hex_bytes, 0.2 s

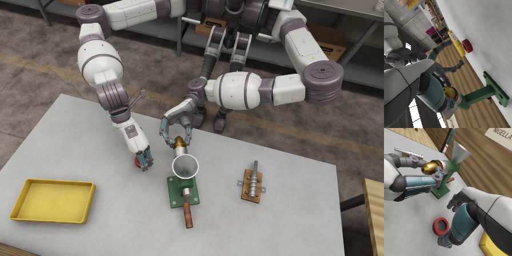R -138 782 378, -1 100 0, 50 0 -87, 85, tips 21 5 153, 30 111 155, 6 111 154. L 3 711 395, 17 0 -98, 98 9 17, 32, tips 22 -30 153, 30 -83 155, 6 -82 155. Base. Camera 1659, 6 84 54, 100 -7 0

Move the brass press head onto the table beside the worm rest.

7FD8027ED800800800479800800800800800800800800800800800800800800800C608017F78018007F0803800813800800800800
